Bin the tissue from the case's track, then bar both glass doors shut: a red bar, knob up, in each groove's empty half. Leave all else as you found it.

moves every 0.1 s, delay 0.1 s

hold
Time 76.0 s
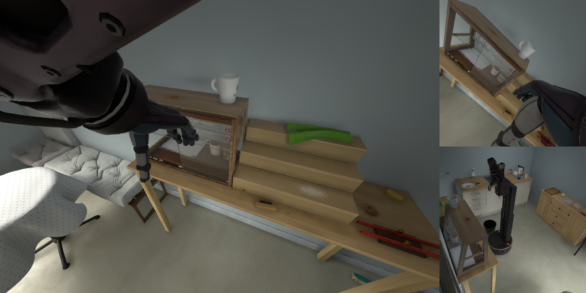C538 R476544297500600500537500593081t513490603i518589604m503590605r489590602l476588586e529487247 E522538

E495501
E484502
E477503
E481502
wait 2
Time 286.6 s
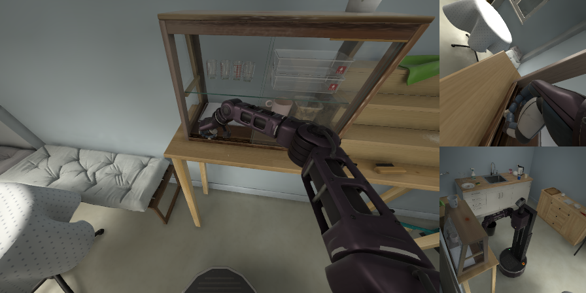C545 R487609371502597526401497517000t514526591i517539590m506537558r492535551l482533546e554562309 E500545

R498493493
R498494489
R497496487
R497498484
R496500481
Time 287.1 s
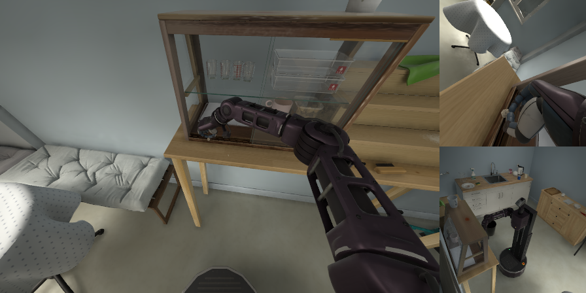C545 R487606367502596526401497517000t514527590i517538590m506537558r492535551l482533546e556560308 E500545

R496500484i500498499e507494499
R498500491
hold
hold
hold
hold
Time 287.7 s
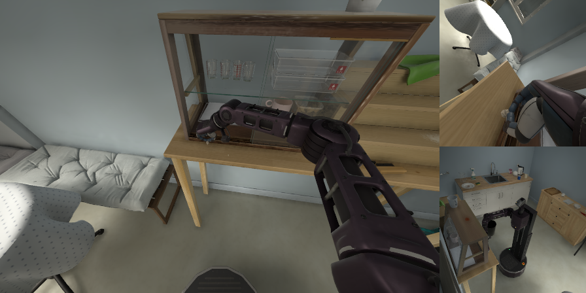C545 R486606363502597526401497517000t514527590i517538590m506537558r492535551l482533546e560558308 E500545

hold
hold
hold
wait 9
R498505494
R497511489
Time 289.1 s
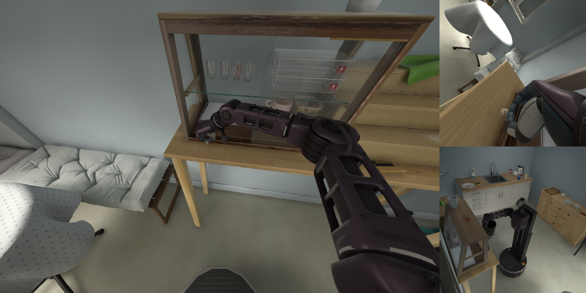C545 R486606363502597526401497517000t514528590i517538590m506537558r492535551l482533546e560558308 E500545

R497513489
R498511493
R499507496
hold
hold
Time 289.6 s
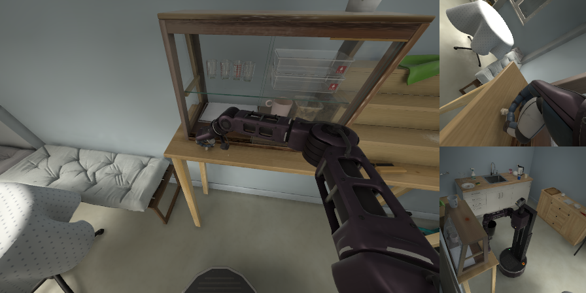C545 R485611359502597526401497517000t514528590i517538590m506537558r492535551l482533546e561560307 E500545

hold
Ri500501500
Rt500498500i499509502m499500502r500500501l500500501
Rt500493501i498518502m499500504r500498503
Rt499492501i497519502m500500504
Rt500494500i498515500m500500502r500499503l500500501
Ri499507500m500500501l500500501
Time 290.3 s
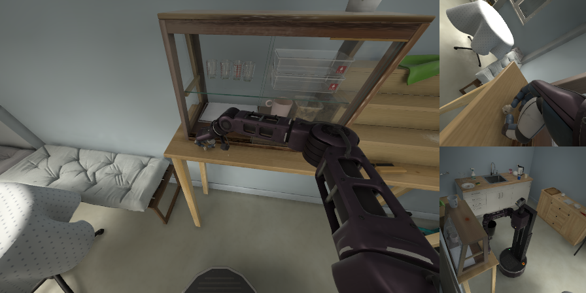C545 R486611359502597526401497517010t514522591i515553592m505536561r492533554l482533547e561560307 E500545

Ri500502500m500500501l500500501
Rl500499502
Ri500499500
hold
R499499499
R499498499
R499496499
R499495498
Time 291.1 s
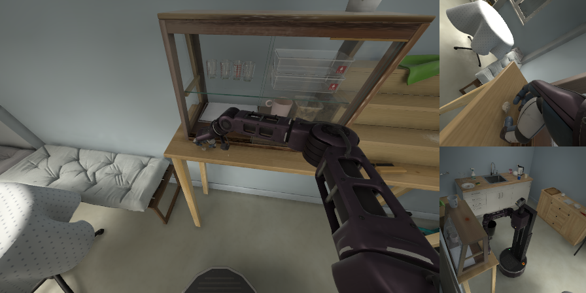C545 R486611359502597526401497517016t514520590i514559591m505536562r492533555l482532550e561560307 E500545

R498495498
R498494498
R498495498
R499497498
hold
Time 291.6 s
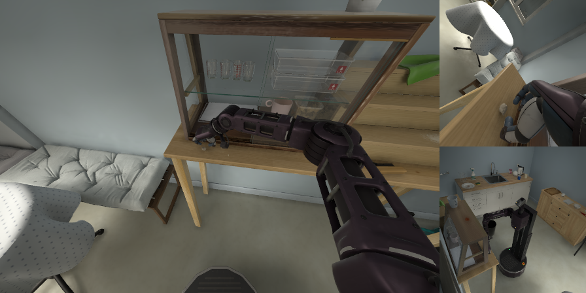C545 R485609359502597526401497517016t514520590i514559591m505536562r492533555l482532550e561559307 E500545

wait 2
R497506497
R495512496
R496514496
R498511498
R499506498
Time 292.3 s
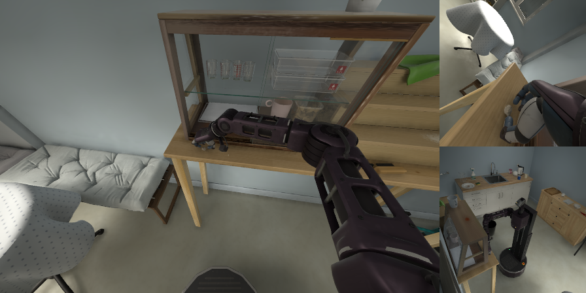C545 R484613358502597526401497517016t514520590i514559591m505536562r492533555l482532550e561561307 E500545

hold
hold
hold
Rt500505500i500495500
hold
Ri500495500
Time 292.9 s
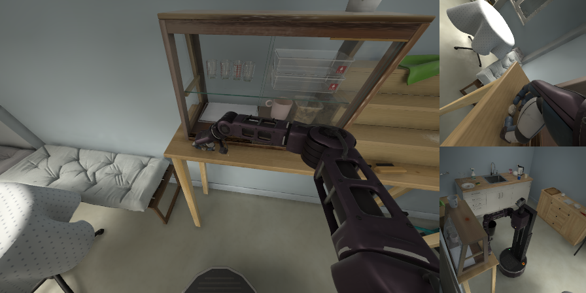C545 R484614358502597526401497517014t514520590i514558591m505536562r492533555l482532550e561562307 E500545

Ri500495500
Rt500501500i500495500
Rt500502500i500495500
Rt500503500i500495500
Rt500503500i500495500
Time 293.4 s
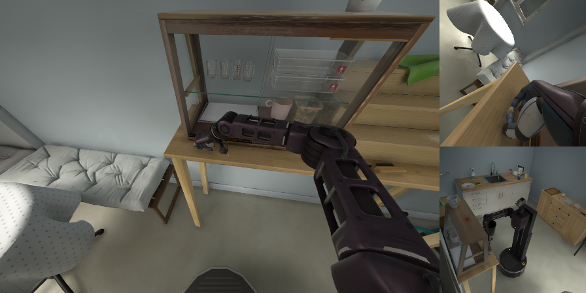C545 R484614358502597526401497517006t514525591i515551592m505536562r492533555l482532550e561562307 E500545

Rt500504500i501494500
Ri501494499
Rt500505500i501494499
Ri501494498
Rt501506499
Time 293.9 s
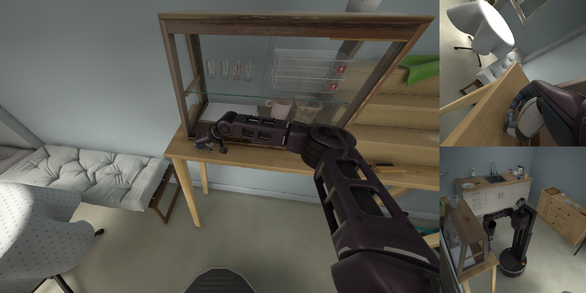C545 R484614358502597526401497517001t514527592i516545592m505536562r492533555l482532550e561562307 E500545

Rt501503498i500497498
Rt501504497i500496498m500500498r500501498l501501499
Rm500500497r500500498l501501498
Rr500500498
Rm500500497r500500498l500500498
hold
hold
Rr499501499
Rl500501499
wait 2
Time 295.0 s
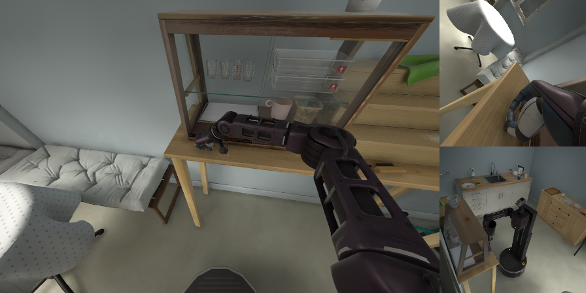C545 R484614358502597526401497517000t514528591i516543592m506537558r491535551l482534546e561562307 E500545

hold
hold
hold
Rm500500499
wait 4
R499499499
R499495499
R499489498
R499480496501499500500
R500474492503499499500e507480499
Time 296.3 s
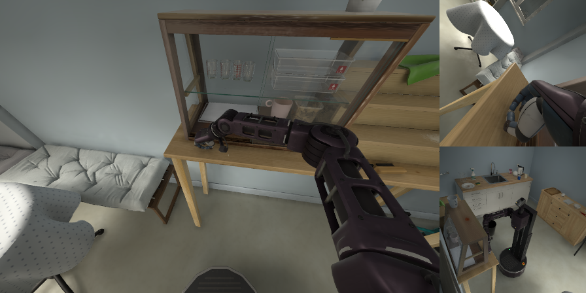C545 R484611357502597526401497517000t514528591i516543592m506537557r491535551l482534546e561561307 E500545

R503476487509498498500
R505482482515497498500
R507486479519496498500
R507487478519496498500
R507487479519496498500
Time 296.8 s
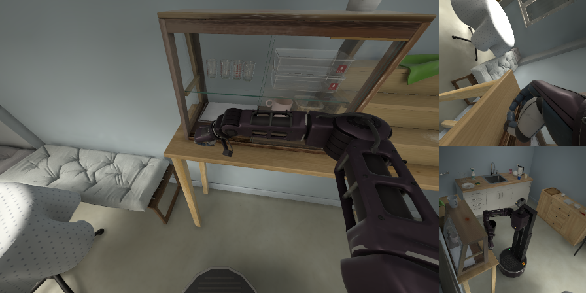C545 R487601351503588547401497511000t514529591i516543592m506537557r491535551l482534546e568552305 E500545

R507487479519496497500
R507487479519496497500
R507487480519496498500
R507487480519496498500
R507488481518496498500
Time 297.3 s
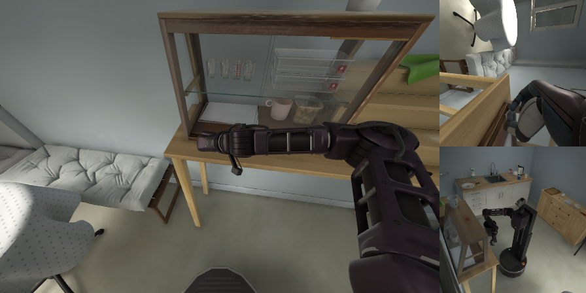C545 R491594342501568573400498504000t514529590i516543592m506537557r491535551l482534546e578554300 E500545

R504492488512498498500
R501497495505499499500
hold
hold
hold
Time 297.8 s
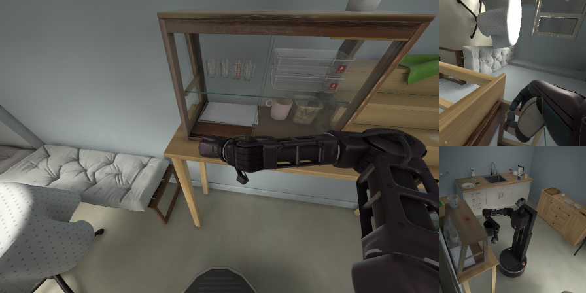C545 R493591338500557582400500500000t514529590i516543592m506537557r491535551l482534546e582557298 E500545

hold
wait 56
B500498496
B501492486
B501483472
B501475458
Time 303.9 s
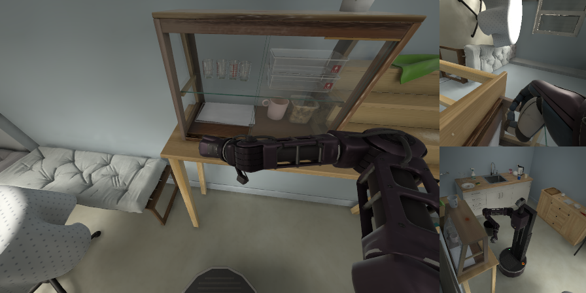C545 R493591338501557582400500500000t514529590i516543592m506537557r491535551l482534546e581557299 E500545

B501468445
B501463435
B501461431
B501459429
B501460430
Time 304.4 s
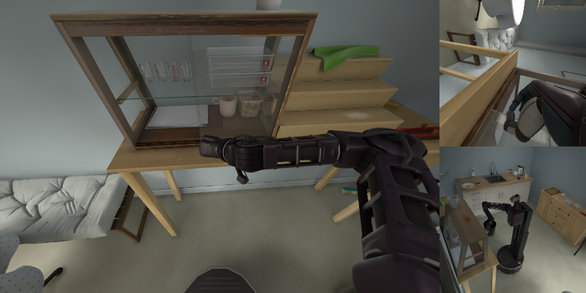C545 R493591338500557582400500500000t514529590i516543592m506536557r491535551l482534546e577556300 E500545

B500463435
B500468443
B501474455
B501481468
B501490483
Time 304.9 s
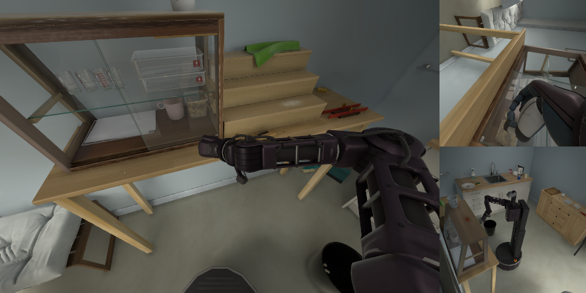C545 R492591338500557582400500500000t514529590i516543592m506536557r491535551l482534546e578557300 E500545

B501496492
B504494486
B509487472
B513479457
B516473446
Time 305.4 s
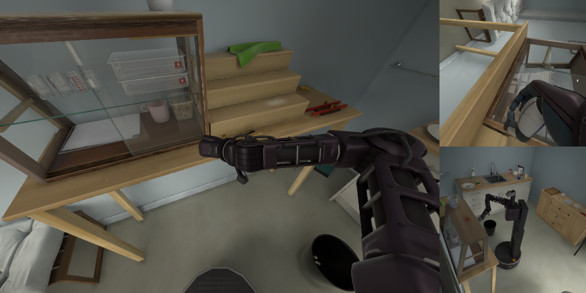C545 R493590338501557582400500501000t514529590i516543592m506536557r491535551l482534546e581557299 E500545

B518468436
B519466431
B520465429
B519466431
B518469436
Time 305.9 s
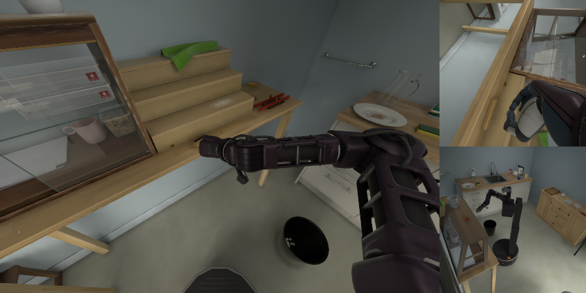C545 R493591338500557582400500500000t514529590i516543592m506536557r491535551l482534546e578556299 E500545

B516473445
B513479456
B508485469
B504493484
B503497491
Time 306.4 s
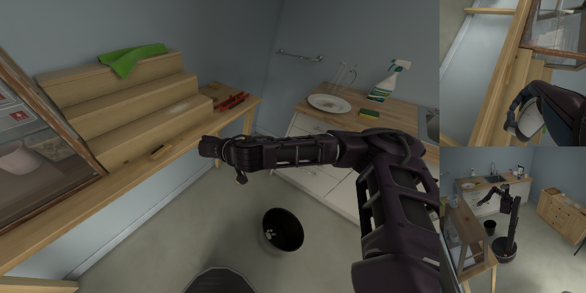C545 R492591338500557582400500500000t514529590i516543592m506536557r491535551l482534546e579556298 E500545

B507496485
B515491471
B522487457
B527483444
B531480435
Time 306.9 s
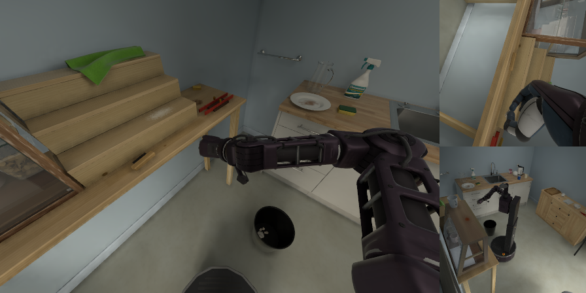C545 R493591338500557582400500500000t514529590i516543592m506536557r491535551l482534546e580557299 E500545

B533478430
B533478429
B533479430
B531481435
B526483445
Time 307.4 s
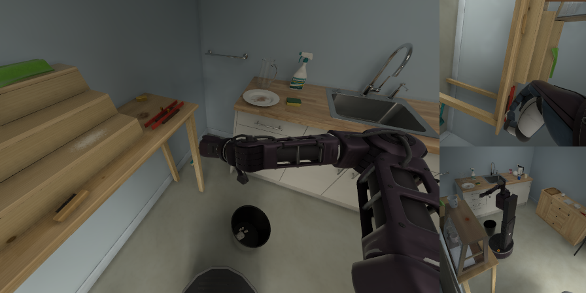C545 R493591338500557582400500500000t514529590i516543592m506536557r491535551l482534546e579556298 E500545

B521486455
B515491469
B508496484
hold
hold
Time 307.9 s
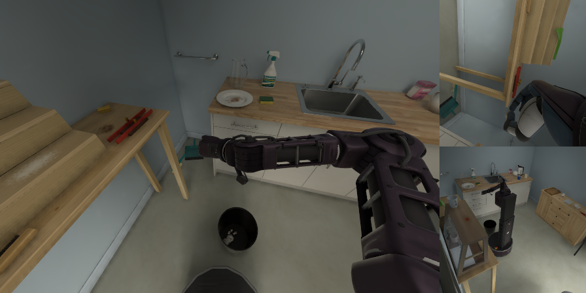C545 R492591338500557582400500500000t514529590i516543592m506536557r491535551l482534546e581556298 E500545

hold
hold
hold
R499500500
hold
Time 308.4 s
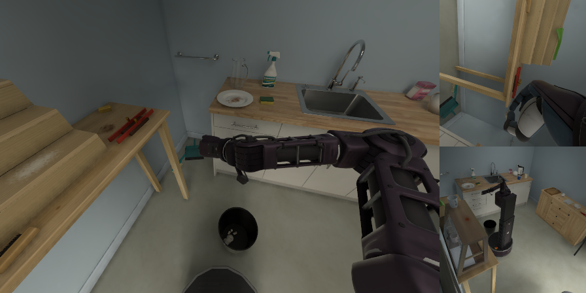C545 R493591338500557582400500500000t514529590i516543592m506536557r491535551l482534546e581556298 E500545

hold
hold
R519510498497501498500
R540521496494501496500
R551526495492502496500
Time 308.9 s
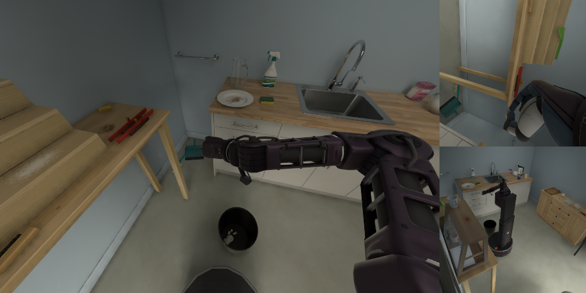C545 R498593338502559581400502501000t514529590i516543592m506536557r491535551l482534546e584557297 E500545

R552526495492502496500
R549527495491502495500
R546528496491502495500
R542532497492502495500e520497476
R536536497492502496500
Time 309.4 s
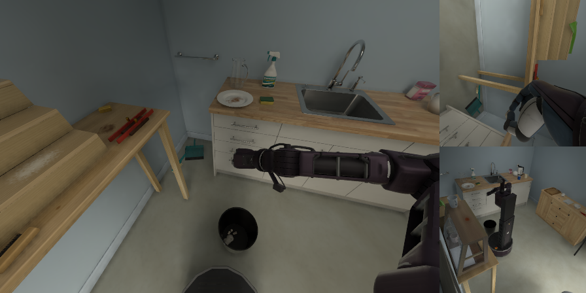C545 R523608335509570571400509503000t514530590i516543592m506536557r491535551l482534546e600557282 E500545

R528541498491502495500
R520544499490502495500
R511550499490502494500
R505553499490502494500
R501556500490502494500
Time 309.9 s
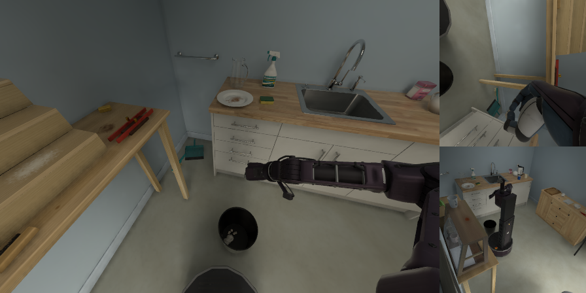C545 R535630334517579559402518504000t514530590i516542592m506536557r491535551l482534546e602560279 E500545

R499557501490503495500
R498557501491503495500
R498557500491502495500e474522519
R498558500491502494500
R498557500491502495500
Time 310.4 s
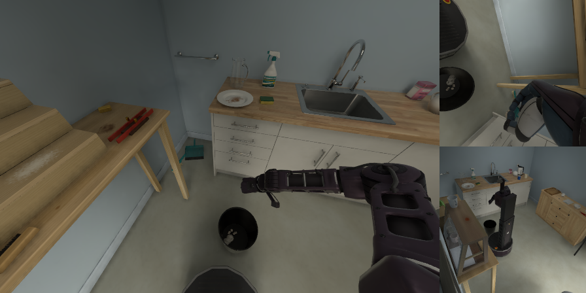C545 R535660334527586543404528504000t514530590i516542592m506536557r491535551l482534546e591572288 E500545

R498557500490502495500
R499557501490502495500e460530513
R499558502491502494500e459538505
R499556501492502494500e461546494
R498548501493502495500
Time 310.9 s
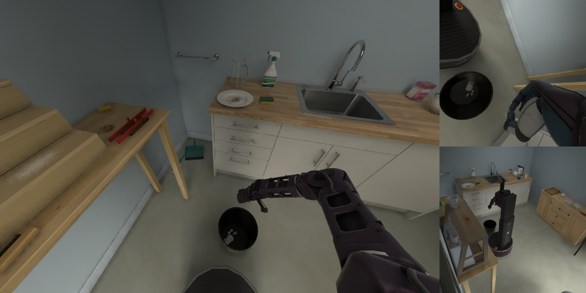C545 R535690334536589527407537502000t514530590i516542592m506536557r491535551l482534546e572587296 E500545

R499542500494502496500
R499536501495501497500
R500524499496501498500
R500510498
R500502499
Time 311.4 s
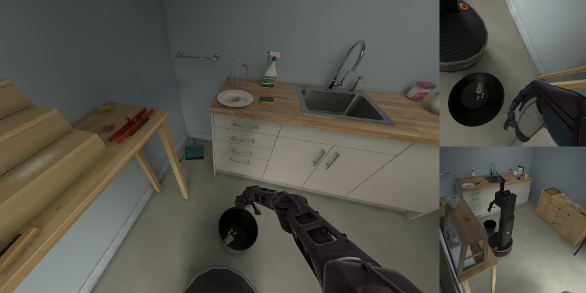C545 R535708334541589517409542500000t514530590i516542592m506536557r491535551l482534546e552608289 E500545

hold
hold
hold
hold
R500499501
hold
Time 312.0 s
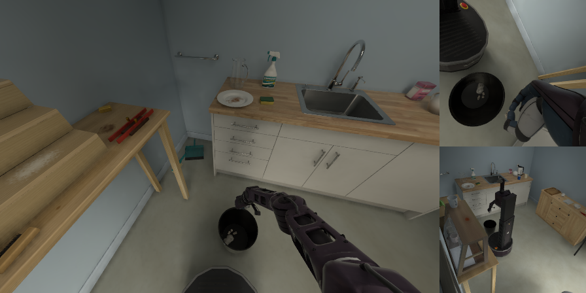C545 R535708334542589517409542501000t514530590i516542592m506536557r491535551l482534546e551609288 E500545

hold
hold
R499498499i500499499m500500501
R499496499t500498500i499505500m500500502r500500501l500500501
R500493500t499491501i498514500m500500504r500500502l501499502
R499487501t499488501i498517500m500500504l500499503
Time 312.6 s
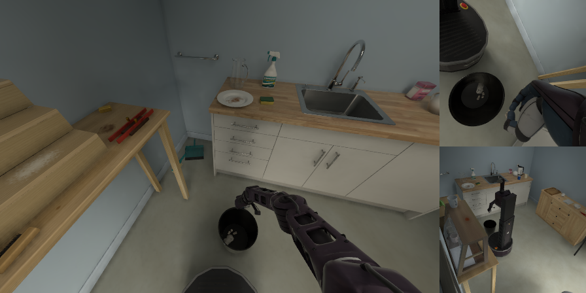C545 R535708334542589517409542501000t514530590i516544592m506536558r491535551l482534546e551608289 E500545

R492474501504499501500r500500502
R487461500507498503500t500495500m500500502r500500502
R484454497508498505500l501500501e536458516
R482450497508498506500e535466507
R480448498509498506500r500499501
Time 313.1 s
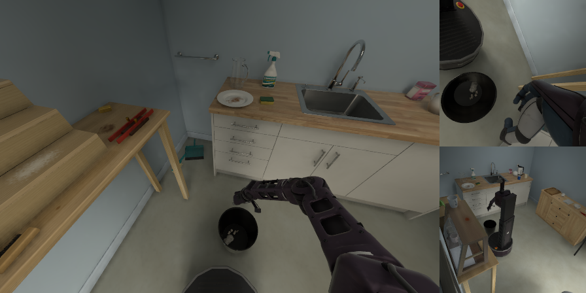C545 R531693335538589526408539502018t514518591i514560592m506536562r491534554l482533549e565593295 E500545

R480447500510498506500
R481448501510498506500
R480447501510498506500
R480449501510498505500
R481449501510498505500
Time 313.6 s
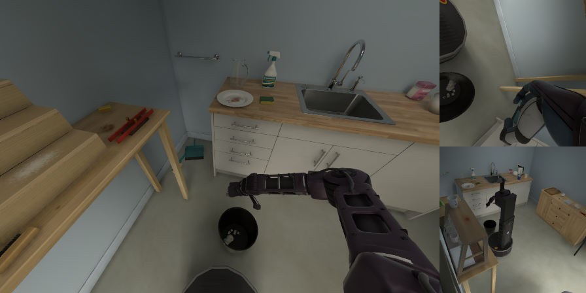C545 R521667335528587542404529504018t514518591i514561592m506536562r491533555l482533550e579583294 E500545

R481448502511498505500
R481448501510498505500
R481449501510498505500e506485501
R481449500510498505500e505484502
R481450500510498505500e503486502
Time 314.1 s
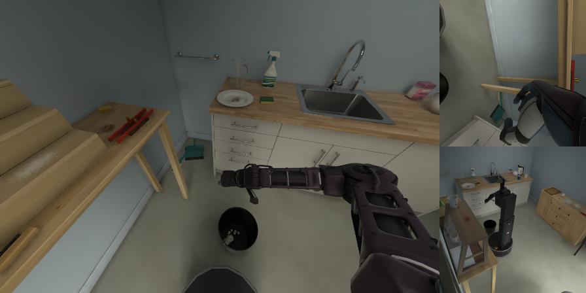C545 R511641337518580557402519505018t514518591i514561592m506536562r491533555l482533550e585577292 E500545

R481450500510498505500e502486503
R480449501510498506500
R480449501510497506500
R480450500510497505500
R481450500510498505500
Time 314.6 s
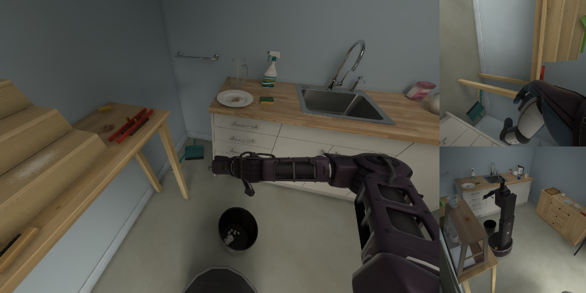C545 R502615338509570571400509503018t514518591i514561592m506536562r491533555l482533550e585570294 E500545

R481450500510498505500
R481451500510498505500
R486466500507498504500
R493484500504499502500
hold
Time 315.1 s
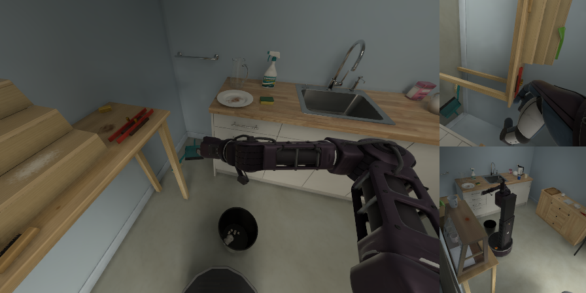C545 R493592338501558581400500501018t514518591i514561592m506536562r491533555l482533550e582563298 E500545

hold
R499500499
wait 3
R499500499
hold
hold
B500500502
R498500499 B498502509
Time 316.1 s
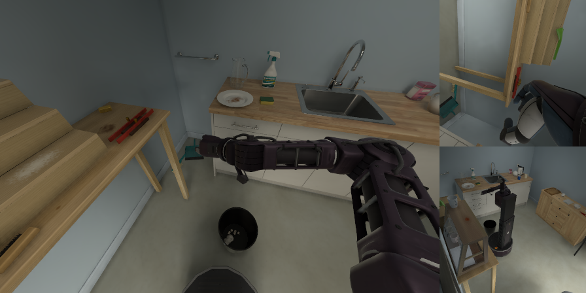C545 R493591338500557582400500500018t514518591i514561592m506536562r491533555l482533550e582563298 E500545

B495504520
B491506532
B488507543
B486509552
B484510560
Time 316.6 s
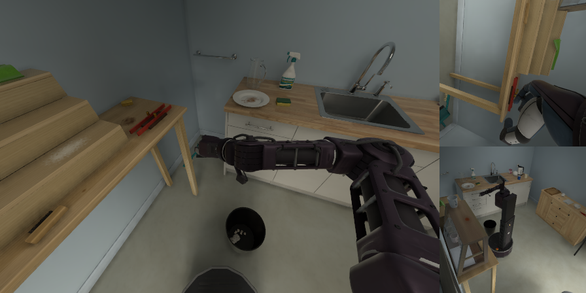C545 R492591338500557582400500500018t514518591i514561592m506536562r491533555l482533550e584563297 E500545

B483511567
B481512573
B480512575
B479512577
B480512576
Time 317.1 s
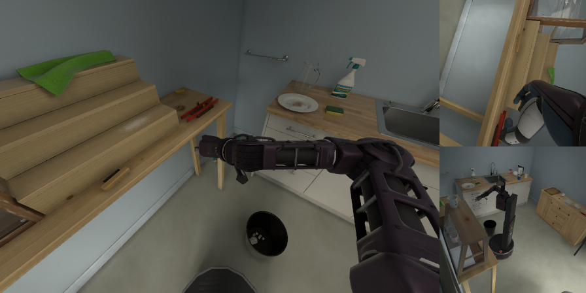C545 R493591338500557582400500500018t514518591i514561592m506536562r491533555l482533550e585563296 E500545

B481512573
B482512569
B483510562
B486509554
B488508546
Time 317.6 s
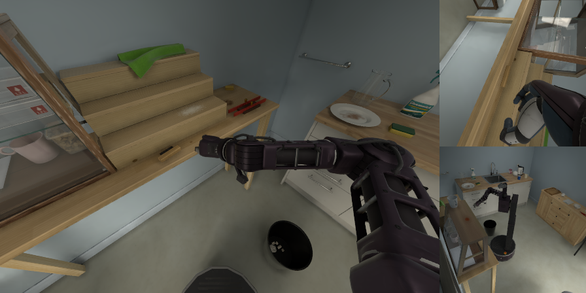C545 R493591338500557582400500500018t514518591i514561592m506536562r491533555l482533550e585563297 E500545

B491506535
B494504522
B497502511
B499501506
B500504512
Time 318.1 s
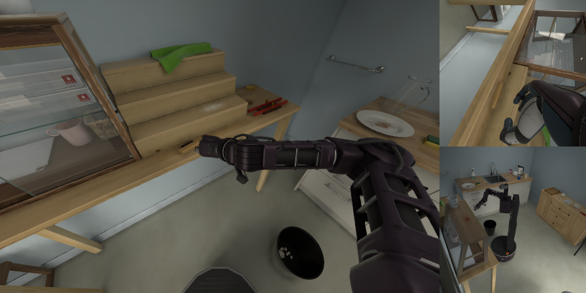C545 R493591338500557582400500500018t514518591i514561592m506536562r491533555l482533550e582563298 E500545

B499508524
B497511537
B496514547
R499499498 B496517556
B495519564
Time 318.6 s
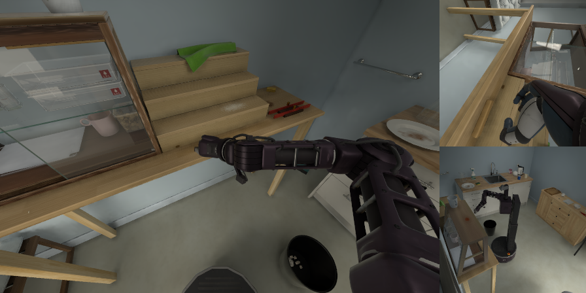C545 R492591338500557582400500500018t514518591i514561592m506536562r491533555l482533550e584563296 E500545

B494520569
B494522573
B494523577
B494523577
B494522575
